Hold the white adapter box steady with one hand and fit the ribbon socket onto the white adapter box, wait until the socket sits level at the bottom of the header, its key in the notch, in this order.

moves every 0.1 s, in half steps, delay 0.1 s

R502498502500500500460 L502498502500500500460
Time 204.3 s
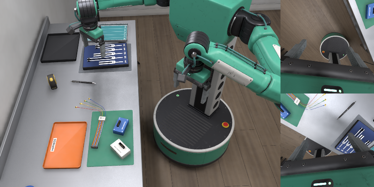C548 R445707504500600501427500569110e432690588 L542693424500600500428501569110e624678404

R503506488500498500460e501496490 L492508498498508504460e502498502
R502518468498494502460e499488480 L481524489494518508468e504496498
R501534444496488504460e500478470 L465540478489530511500e510488501
R500546424496482504475e500468458 L451556471485542517500e510494501
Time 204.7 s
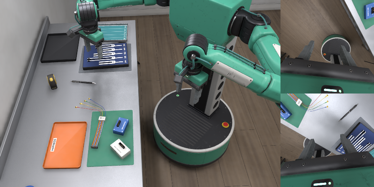C548 R445709501500600500426500567070e432689586 L539695423498600498433500574070e624677404

R499552414496482504500e503476446 L444562469485548523500
R499552412494482504500 L441564471487548525500e504538498
R501554410494480504500e506506464 L439562471489548525500e502548500
R501552412494480504500e516526427 L439560475491550526500e502556502
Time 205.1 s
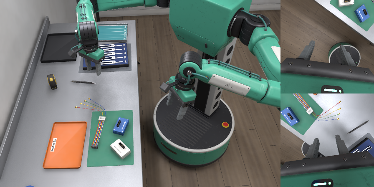C548 R445721481498600497417500555045e432685575 L526710415479597492464500593067e626681404

R501554412496482504500e520538423 L441564477495550526500
R501558410494482504500 L439564475497548528500
R501556410492480504500 L439564475499548528500
R501554410492480504500 L439562479501550528500
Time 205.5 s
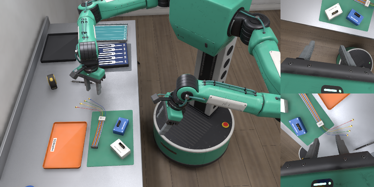C548 R445734462496600492410500543045e436689560 L513724410459591500500500600067e627692404

R501554410494480504500 L441562481502550528500
R501556412494482502500 L443560479505548526500
R501556410492482502500 L443562479509548526500
R499556412492480502500 L443562481511548525500
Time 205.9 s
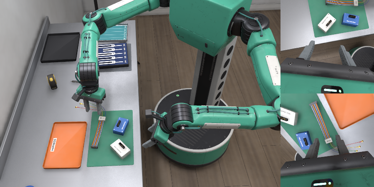C548 R445746442497599488405500530045e443695544 L500737405447582521536500593067e623703406

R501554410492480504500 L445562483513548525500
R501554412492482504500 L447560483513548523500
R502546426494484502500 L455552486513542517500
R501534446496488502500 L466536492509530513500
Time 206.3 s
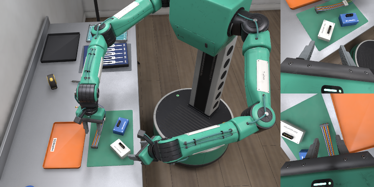C548 R445758423497599483401500516045e455699528 L488751401446569549567500574067e607715411

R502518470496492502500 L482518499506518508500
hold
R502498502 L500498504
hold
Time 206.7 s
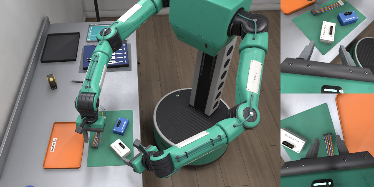C548 R445761417498598482401500511045e463700520 L485755400449564558575500566067e595717414

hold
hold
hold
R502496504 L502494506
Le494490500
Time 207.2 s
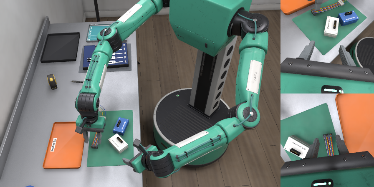C548 R445762417498598481401500511045e463701520 L484755400449564558575500566067e595717414

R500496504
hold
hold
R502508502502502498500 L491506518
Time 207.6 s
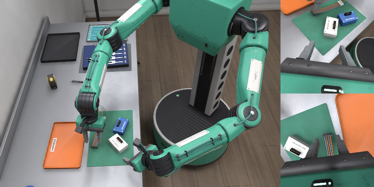C548 R445761417498598481401500511045e463700520 L485754400449564558575500566067e595716414

R500518502506504498500 L482516533500502500500
R502522502506502498500 L476524543
R500520504506502500500 L474526543500502500500
R500514504 L476524541498502500500
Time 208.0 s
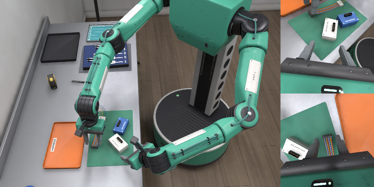C548 R445765417499599485401501513045e466701516 L481758406450564558576500565067e593718415

R502510502 L480520537
R502508502 L484518531500502500500
R500508504 L485518523
R500506504 L487514517
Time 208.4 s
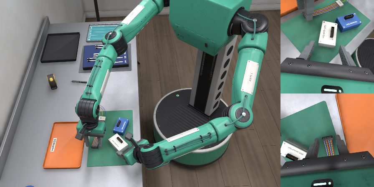C548 R445768416498599486401500514045e469702514 L477763413451564559577500564067e590721418

R502502502500500500460 L491508512500500500460
R502498502500500500460 L498502506500500500460
R502496504500500500460 L502498504500500500460
R502498506500500500490 L502498504500500500490
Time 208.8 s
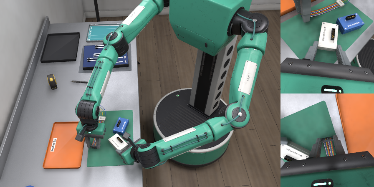C548 R444769416498599486401500514029e470702513 L475765415451564559577500564049e588723419

R502496504500500500490 L502498502500500500490
R504486504500500500490 L502502502500500500490
R506474504 L502504502
R512454507500504500500
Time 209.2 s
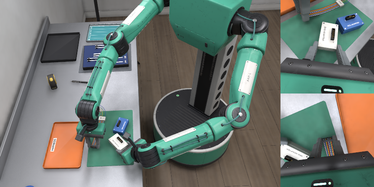C548 R445768416498599487401500514029e470702513 L475765415451564559577500564049e588723419

R524442507500510500500
R548444509502522498500
R572458510504534498500
R588472511506542498500e500490500
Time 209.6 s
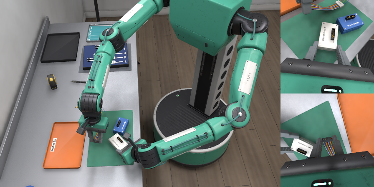C548 R450758417497599487402500522029e465699517 L475765415451564559577500564049e588723419

R593482513506546496500e506494492
R595490515506548494500
R585500517506550494500
R555516521504548496500
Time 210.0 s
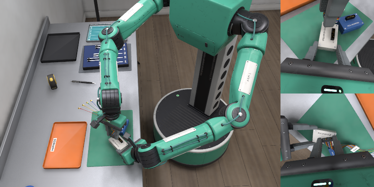C548 R469754419495600493415500553029e465698517 L475765415451564559577500564049e588723419

R521526523502542498500
R497526518500528498500
R492516508500512498500
R494506502500504500500
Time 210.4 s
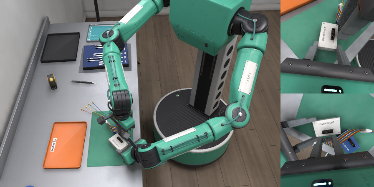C548 R476758423495600496434500575029e465703518 L475765415451564559577500564049e588723419

hold
hold
hold
hold
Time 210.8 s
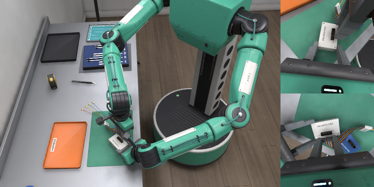C548 R475759423495600496436500577029e465703518 L475765415451563559577500564049e588723419

R496500500502500498500
R492500496502500496500
R490500493502500496500
R490500495502500496500
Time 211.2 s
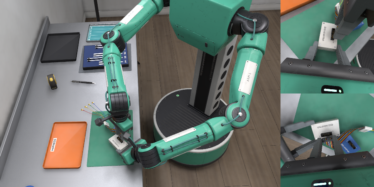C548 R474760422497600497436500577029e466703517 L475765415451564559577500564049e588723419

hold
hold
R500498502
hold
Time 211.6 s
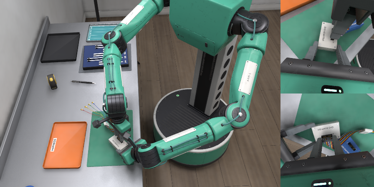C548 R473760421499600498436500577029e468703516 L475765415451564559577500564049e588723419

hold
hold
hold
R500500502
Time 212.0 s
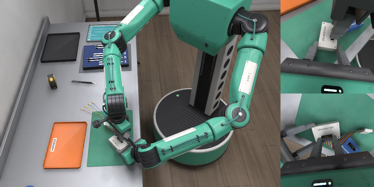C548 R473760421499600498436500577029e468703516 L475765415451564559577500564049e588723419

R500502500
R500504500
R500506502
R500508502
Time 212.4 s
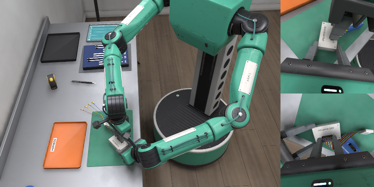C548 R473761421499600498436500577029e468703515 L475765415451564559577500564049e588723419

R500510502
R500510502
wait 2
R500516502
R500524504
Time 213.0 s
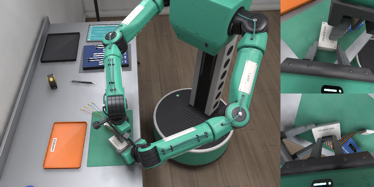C548 R473761421498600498436500577029e469703515 L475765415451564559577500564049e588723419

R500530504
R500534504
L500504502
hold
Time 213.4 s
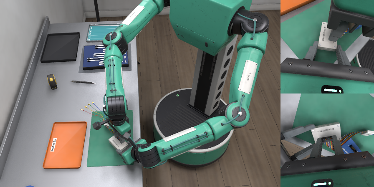C548 R473763421498600498436501577029e469704515 L475765415450564559577500564049e588723420

R500518504
R502510504
R502500502
R502492502
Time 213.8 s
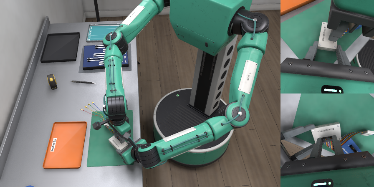C548 R473763421498600498436500577029e469704515 L475765415451564559577500564049e588723420

R502490504
hold
R502492504
hold
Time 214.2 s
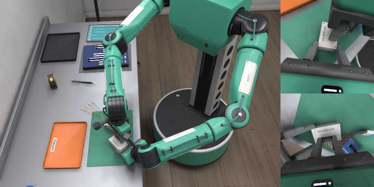C548 R473762421498600499436500577029e469704515 L475765415451563560577500564049e588723419

R502492504500500498515
hold
hold
hold
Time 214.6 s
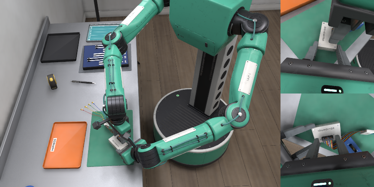C548 R473762421499600499436500577044e468704515 L475765415451564559577500564049e588723419

hold
hold
L502504502498500500517
R500494502 L502502502
R500488502 L500496504
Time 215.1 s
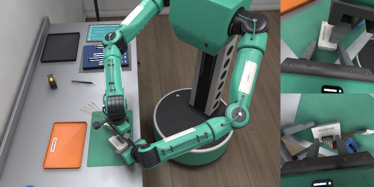C548 R473762421499600499436500577044e469704515 L475766415451564559577500564059e588723419

R502478504
R502468504 L502494502
R500458502e500476492 L506490496
R500450502e498468492 L513484491
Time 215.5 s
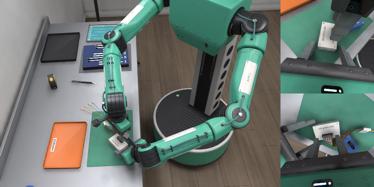C548 R473757421499600499436500577044e468702515 L475765415451564559577500564066e588723419

R500448504 L519472481
R502448504 L525460473
R502454504 L530450470e515474483
R500458504 L530448468e515470483
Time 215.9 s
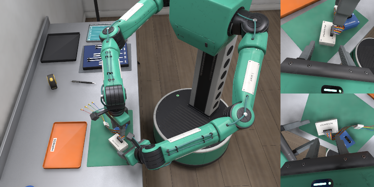C548 R473746421499600499436500577044e466696515 L479759410451564559577500564066e591721417

R500470502 L523454473
R500480502 L517466483
R500488504 L510482493
L504492500
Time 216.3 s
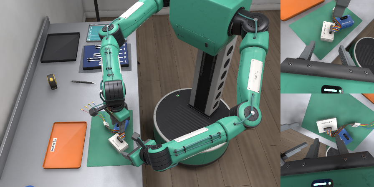C548 R473741421499600499436500577044e466693515 L484751404451564559577500564066e595716414

hold
hold
L500498502
hold
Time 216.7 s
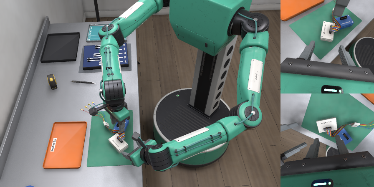C548 R473740421499600499436500577044e466693515 L484750404451564559577500564066e596715413

hold
hold
hold
hold
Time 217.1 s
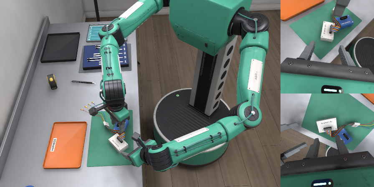C548 R473740421499600499436500577044e466693515 L484751404451564559577500564066e596715414

hold
hold
hold
hold
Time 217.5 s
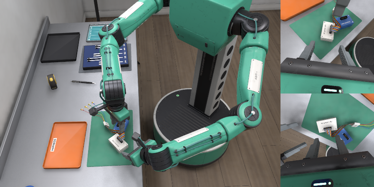C548 R473740421499600499436500577044e466693515 L484751404451564559577500564066e596715414

hold
hold
hold
hold
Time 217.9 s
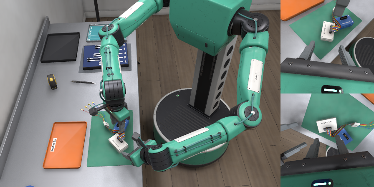C548 R473740421499600499436500577044e466693515 L484751404451564559577500564066e596715414

done
